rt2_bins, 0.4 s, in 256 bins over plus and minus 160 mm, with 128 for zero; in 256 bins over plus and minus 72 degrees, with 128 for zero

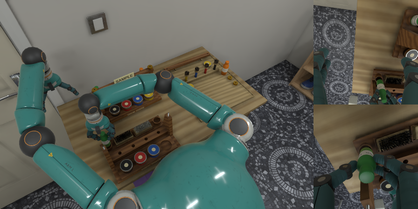R 431 156 129, 1 -1 -100, -34 -94 0, 26, tips 0 -22 145, 12 21 146, -12 21 146. L 645 238 225, 0 0 -100, 0 -100 0, 126, tips 0 75 145, 12 -74 147, -12 -74 147. Base. Camera -68 218 924, 51 -35 -79, -58 -82 -1

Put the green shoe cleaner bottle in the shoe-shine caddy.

0 129 128 106 129 128 128 234 128 128 128 128 128 128 128 128 128 128 128 128 128 128 128 0 128 128 128 128 128 128 128 128 128 128 128 128
